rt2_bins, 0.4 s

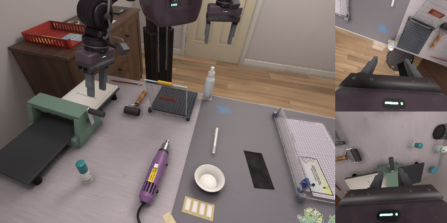R 476 -497 213, 8 -22 -97, 64 -73 22, 44. L 448 -24 271, 0 0 -100, -50 -87 0, 77. Camera 995 -544 564, -64 36 -67, 47 88 2

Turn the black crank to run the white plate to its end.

0 131 119 87 128 128 128 159 128 128 128 128 128 128 76
